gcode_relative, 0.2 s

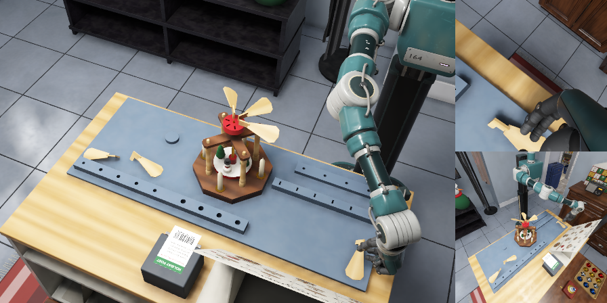R 604 17 878, -12 -57 -81, -15 82 -56, 16, tips 15 31 124, 24 62 126, 6 62 126, -10 41 66, -21 39 60. Base. Camera 1255 -86 1948, -58 -25 -78, -40 92 1

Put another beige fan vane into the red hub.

G91 G1 X-22.0 Y4.0 Z-10.0
